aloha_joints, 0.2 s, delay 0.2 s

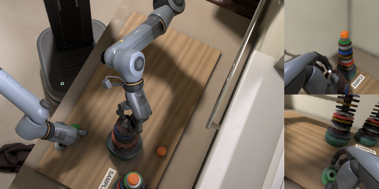R joints 47 43 -57 76 98 -53 -19, 586 -105 28, -34 21 -91, 63 77 -6, 29, tips 18 15 108, 27 77 109, 6 44 75, -13 41 67. L joints 49 32 -40 96 27 -83 89, 689 70 257, 15 -38 -91, -88 -48 6, 13, tips 18 -25 108, 25 -63 109, 6 -44 65, -13 -42 58. Torso joints 664. Base. Camera 1055 -70 1463, -35 16 -92, 28 96 7
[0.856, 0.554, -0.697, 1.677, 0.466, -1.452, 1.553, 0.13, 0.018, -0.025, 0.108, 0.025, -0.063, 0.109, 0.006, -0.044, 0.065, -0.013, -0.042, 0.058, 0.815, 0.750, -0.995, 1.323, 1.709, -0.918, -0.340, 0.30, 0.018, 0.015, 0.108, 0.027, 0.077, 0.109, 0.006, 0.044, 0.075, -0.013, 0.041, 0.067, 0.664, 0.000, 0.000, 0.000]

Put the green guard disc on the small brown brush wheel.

[0.854, 0.554, -0.699, 1.674, 0.464, -1.447, 1.553, 0.13, 0.018, -0.024, 0.108, 0.025, -0.064, 0.109, 0.006, -0.044, 0.065, -0.014, -0.042, 0.058, 0.807, 0.723, -0.995, 1.278, 1.707, -0.908, -0.365, 0.14, 0.018, 0.027, 0.108, 0.026, 0.065, 0.109, 0.006, 0.044, 0.074, -0.013, 0.041, 0.066, 0.664, 0.000, 0.000, 0.000]
